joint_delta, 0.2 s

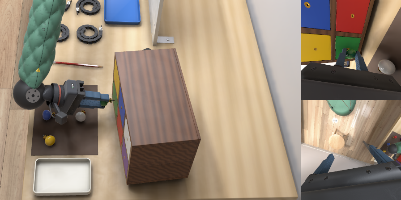R joints 107 27 -85 122 -71 93 -84, 541 47 399, 0 0 -100, 0 100 0, 110. L joints 102 49 -139 102 28 -94 -138, 815 549 72, 43 85 -31, -21 -24 -95, 28. Torso joints 677. Camera 1497 42 1222, -42 43 -80, 61 79 10

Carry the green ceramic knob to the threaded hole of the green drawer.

R500501500501500500500500 L531474446501525518316515
